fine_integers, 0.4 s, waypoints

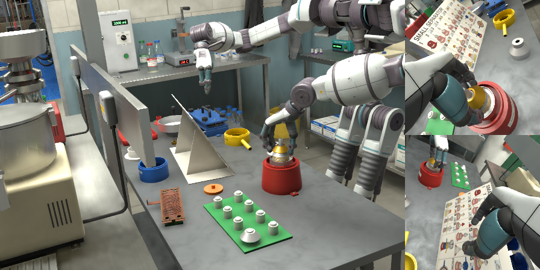R 571 -279 302, 0 0 -100, 50 86 0, 26, tips 22 26 153, 22 90 155, 9 54 92. L 505 179 151, 1 0 -100, -42 91 0, 55, tips 22 -19 153, 34 -94 155, 9 -94 154. Base. Camera 1265 1349 716, -35 -88 -34, -91 40 -9
57104,-27911,30195,8167,30313,-54,2632,2169,2553,15348,2222,9013,15479,878,5437,9240,50524,17887,15058,-6798,30614,-6,5501,2170,-1867,15314,3398,-9374,15484,921,-9443,15426,0,0,0

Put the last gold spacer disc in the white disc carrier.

57107,-27906,30181,8167,30311,-52,2673,2172,2545,15349,2176,9037,15525,876,5444,9259,50528,17914,13999,-6793,30604,-13,4003,2156,-2226,15260,3365,-9083,15431,923,-9416,15415,-14,-14,1
